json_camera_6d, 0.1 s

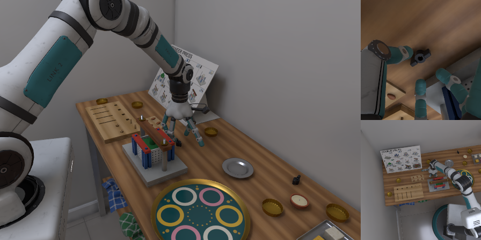R -6 56 1014, -3 87 49, -90 19 -40, 48, tips 0 -32 147, 112 -37 129, 19 26 146, -19 25 146, -113 -37 129. Base. Camera 1416, 3 -87 -49
{"arm": {"position": [-0.006, 0.056, 1.014], "rotation": [0.441, 0.446, -0.779, -0.897, 0.193, -0.398], "gripper": 0.048, "thumb": [0.000, -0.032, 0.147], "index": [0.112, -0.037, 0.129], "middle": [0.019, 0.026, 0.146], "ring": [-0.019, 0.025, 0.146], "little": [-0.113, -0.037, 0.129]}, "base": [0.000, 0.000, 0.000]}

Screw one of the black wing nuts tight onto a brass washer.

{"arm": {"position": [-0.007, 0.067, 1.022], "rotation": [0.433, 0.454, -0.779, -0.901, 0.188, -0.392], "gripper": 0.039, "thumb": [0.000, -0.026, 0.147], "index": [0.112, -0.037, 0.129], "middle": [0.017, 0.023, 0.147], "ring": [-0.016, 0.022, 0.147], "little": [-0.112, -0.037, 0.130]}, "base": [0.000, 0.000, 0.000]}
